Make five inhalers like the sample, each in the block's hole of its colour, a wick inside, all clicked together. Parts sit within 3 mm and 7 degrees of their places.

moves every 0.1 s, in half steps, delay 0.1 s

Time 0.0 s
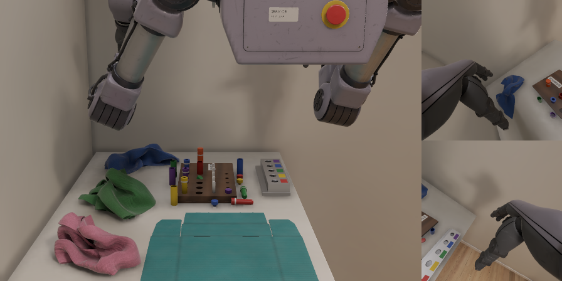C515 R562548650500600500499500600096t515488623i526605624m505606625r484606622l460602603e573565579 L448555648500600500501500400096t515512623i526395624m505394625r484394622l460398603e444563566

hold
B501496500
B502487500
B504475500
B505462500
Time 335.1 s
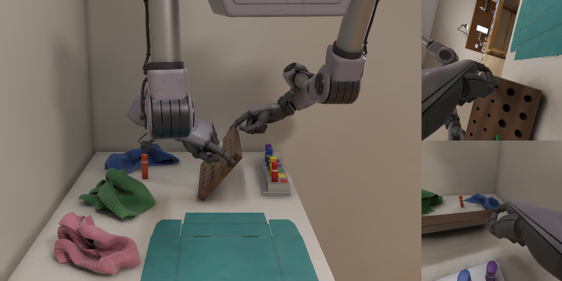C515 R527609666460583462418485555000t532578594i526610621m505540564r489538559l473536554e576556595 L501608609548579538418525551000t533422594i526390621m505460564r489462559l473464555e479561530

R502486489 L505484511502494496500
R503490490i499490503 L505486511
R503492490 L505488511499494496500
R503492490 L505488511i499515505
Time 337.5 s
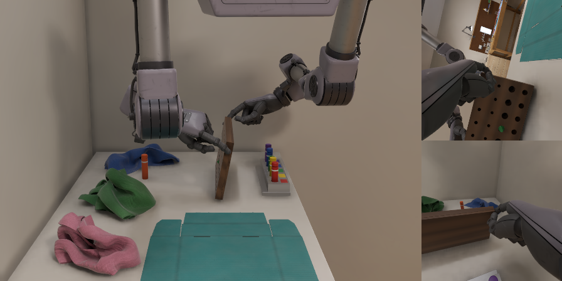C515 R523602666459583462418485555000t532578594i527611621m505540564r489538559l473536554e572556594 L497602608552576539419528551000t533422594i526390621m505460564r489462559l473464555e474561529

Li498518504
hold
Ri499488504
Li498517505
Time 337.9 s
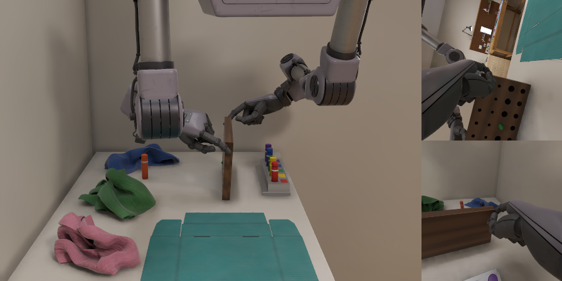C515 R524602666459583462418485555000t532578594i527611621m505540564r489538559l473536554e572556594 L498602608552576539419529551000t533422594i526391621m505460564r489462559l473464555e474561529

hold
hold
Ri499486504 Li499513504
B500501500
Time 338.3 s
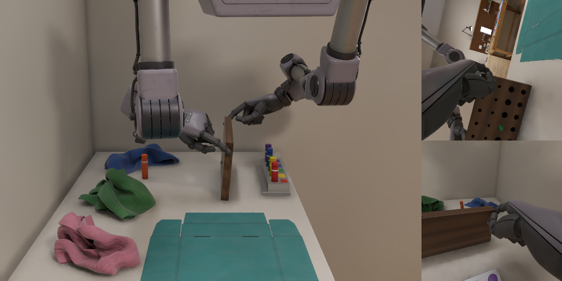C515 R524602666459583462418485555000t532578594i527612621m505540564r489538559l473536554e572556594 L498602608552576539419529551000t533422594i526392622m505460564r489462559l473464555e474561529

B500502500
Ri499487504 Li499513504 B501504500
B501506500
Li499513504 B502507500
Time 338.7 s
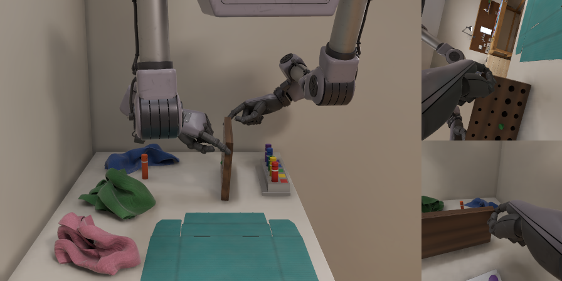C515 R524602666459583462418485555000t532578594i526610621m505540564r489538559l473536554e572556594 L497602608552576539419529551000t533422594i526389622m505460564r489462559l473464555e473561529

Li499513504 B502508500
B502509500
B501510500
B502511500
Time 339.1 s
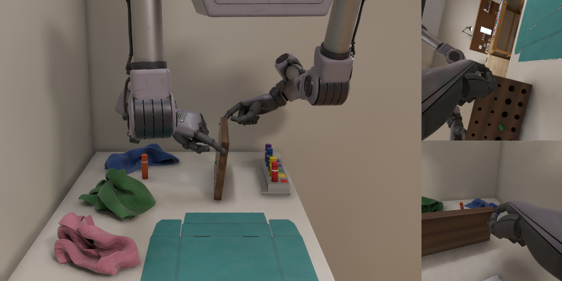C515 R520602667459583462418485555000t532578594i526610622m505540564r489538559l473536554e568556594 L494602609552576539419529551000t533422594i527389621m505460564r489462559l473464555e470561529

B502511500
Li499514503 B502511500
B502510500
Ri499489503 Li499515503 B502509500
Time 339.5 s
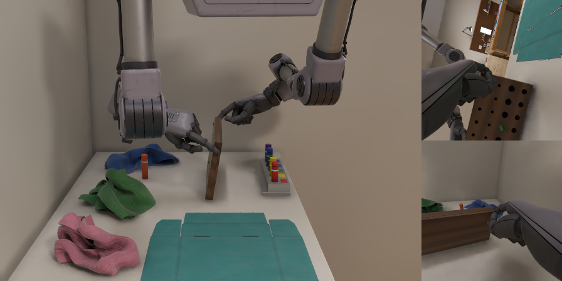C515 R516602667459583462418485555000t532578594i526609622m505540564r489538559l473536554e564556594 L489602609552576539419529551000t533422594i527389621m505460564r489462559l473464555e465561529

Li498516504 B502508500
B501508500
Li498517504 B501507500
Ri499489503 B501505500
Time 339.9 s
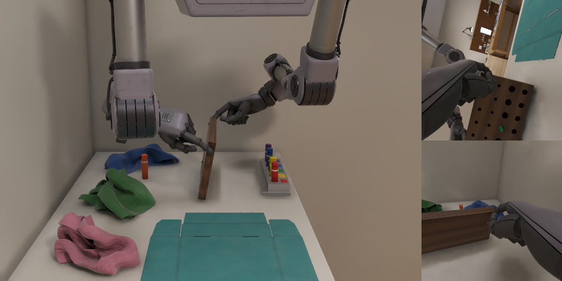C515 R513602667459583462418485555000t532578594i526610621m505540564r489538559l473536554e560556594 L486602609552576539419529551000t533422594i527389621m505460564r489462559l473464555e462561529

hold
Li499516504
hold
Li499515505
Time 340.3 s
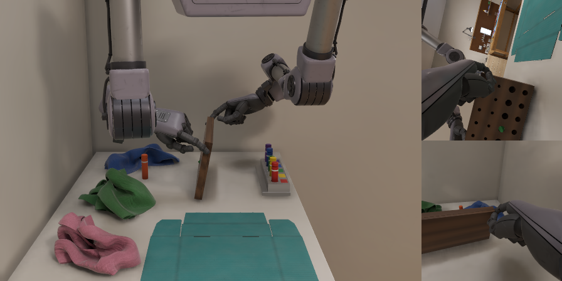C515 R511602667459583462418485555000t532578594i526610621m505540564r489538559l473536554e559556594 L484602609552576539419529551000t533422594i526391621m505460564r489462559l473464555e460561529

hold
Li498517505
Li498516504
hold
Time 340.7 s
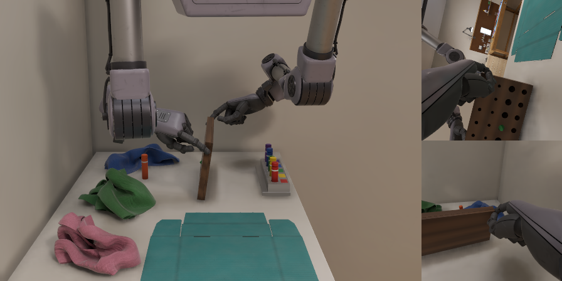C515 R511602667459583462418485555000t532578594i526610621m505540564r489538559l473536554e559556594 L485602609552576539419529551000t533422594i526390621m505460564r489462559l473464555e460561529

hold
hold
hold
hold
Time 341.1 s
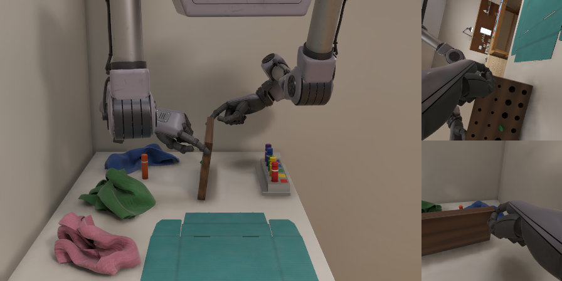C515 R511602667459583462418485555000t532578594i526610621m505540564r489538559l473536554e559556594 L485602609552576539419529551000t533422594i526391622m505460564r489462559l473464555e460561529

Li499514504
hold
hold
hold
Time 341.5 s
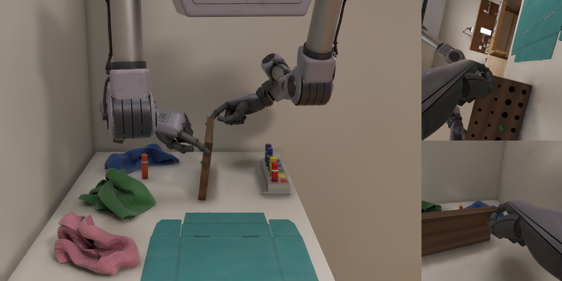C515 R511602667459583462418485555000t532578594i526610621m505540564r489538559l473536554e559556594 L485602609552576539419529551000t533422594i526390622m505460564r489462559l473464555e460561529

hold
hold
hold
hold
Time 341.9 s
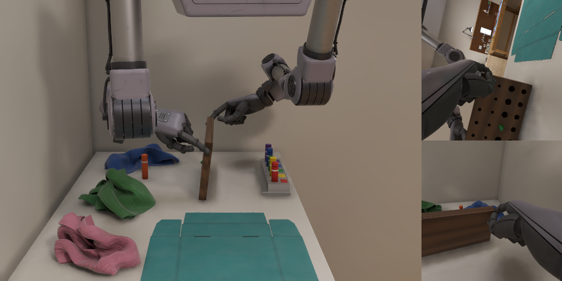C515 R511602667459583462418485555000t532578594i526610621m505540564r489538559l473536554e559556594 L485602609552576539419529551000t533422594i526390621m505460564r489462559l473464555e460561529

hold
hold
hold
Ri499488504
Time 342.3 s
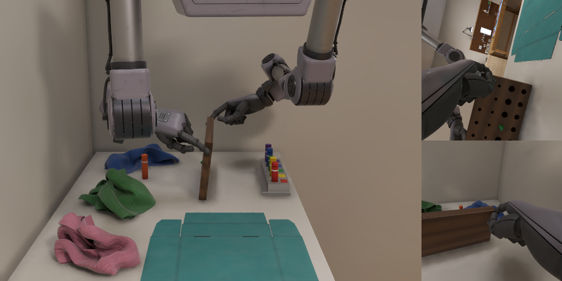C515 R511602667459583462418485555000t532578594i526610621m505540564r489538559l473536554e559556594 L485602609552576539419529551000t533422594i526390621m505460564r489462559l473464555e460561529

R496502488 L498498514
R491502484 L493496517
R487502482 L489496518i499515504
R483502483i499487504 L486496518500494500500
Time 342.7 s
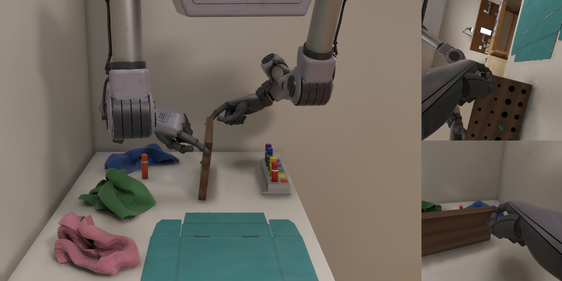C515 R510602666459583462418485556000t532578594i527612621m505540564r489538559l473536554e558557594 L484602609552576539419529551000t533422594i527389621m505460564r489462559l473464555e459561529

R484504485 L487498517
R488506487 L491500514i498519505
R493508488i499485505 L495502514i498520505
R496508488i498484505 L499502516i498521505
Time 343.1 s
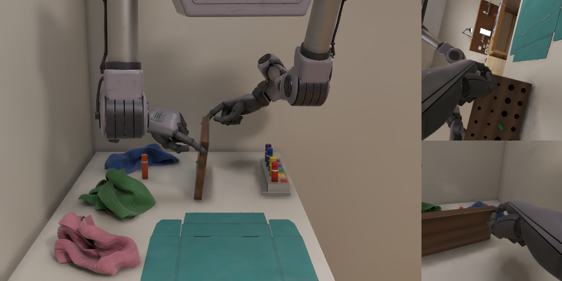C515 R508602666459583462419485556000t532578594i527613620m505540564r489538559l473536554e557557593 L481602609552576539419528552000t533422594i527386620m505460564r489462559l473464555e456561530

hold
Ri498483505 L501498514
L501498514
Ri498482505 Li498520505
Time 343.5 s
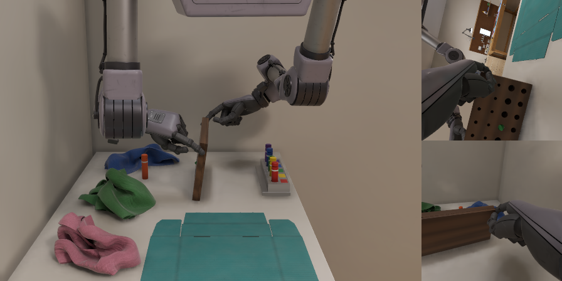C515 R508603666459583463419485556000t532578594i527613620m505540564r489538559l473536554e556556593 L481603609552576539419528552000t533422594i527388620m505460564r489462559l473464555e456561530

R498504487i498481505 Li498521506
hold
Ri498481505
Li498523506
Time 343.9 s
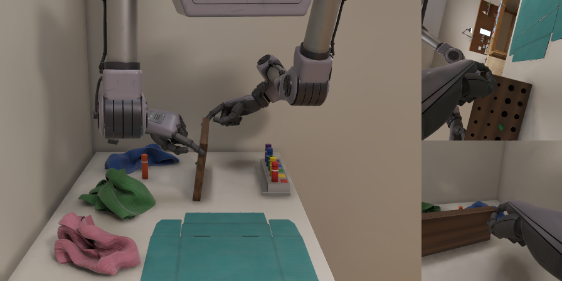C515 R508603666459583463419485556000t532578594i527611621m505540564r489538559l473536554e556556593 L481603609552576539420528552000t533422594i527387620m505460564r489462559l473464555e456561530

Li498524506
R497506490i498481505 L502498513
R498508494 L500498507i498525506
R495508496500490503500 L496500505
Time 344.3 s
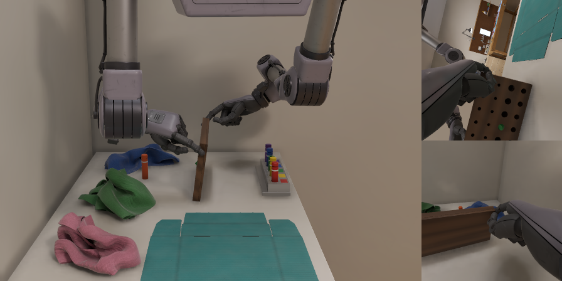C515 R508603666459583463419485556000t532578594i527611621m505540564r489538559l473536554e556556593 L481603609552576539420528552000t533422594i527388621m505460564r489462559l473464555e456561530

R487508492500490507500 L488500507
R477512489501492512500 L477500509500492503500
R466514488501492514500 L469498508499494506500
R458516486500492517500i499485503 L461498508500494507500i498519504
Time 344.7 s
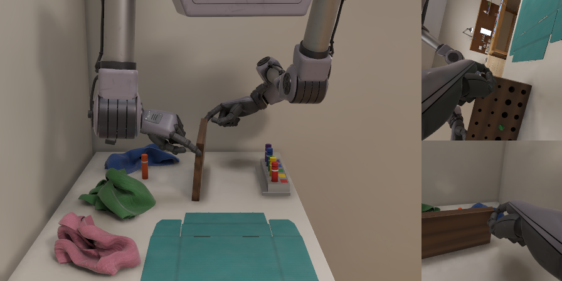C515 R505604667456581462419481555000t532578594i526608622m505540564r489538559l473536554e556556595 L479602609552576539419529551000t533422594i526392622m505460564r489462559l473464555e453561528

R452516485500492517500 L456500507500494507500i498518504
R452518485500494517500i499487503 L454500509501494509500i498517504
R452522485501494514500i499486503 L454502509501494512500
R452524485501494514500i499487503 L455502510502494516500i499516503
